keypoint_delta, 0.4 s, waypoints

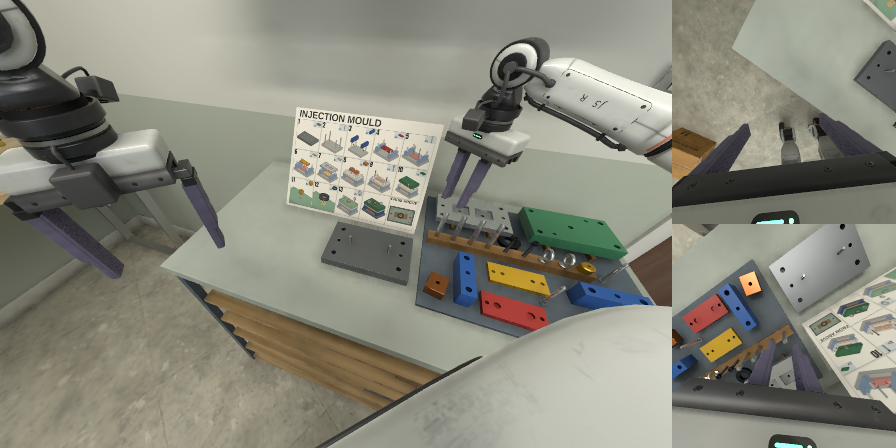R 280 325 418, 0 100 0, -50 0 86, 30. L -250 265 209, 0 100 0, 92 0 40, 128. Base. Camera 488, 0 70 71, 100 0 0

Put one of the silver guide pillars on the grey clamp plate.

R499572501499500501499500501 L500500500500500500500500500 B500500500
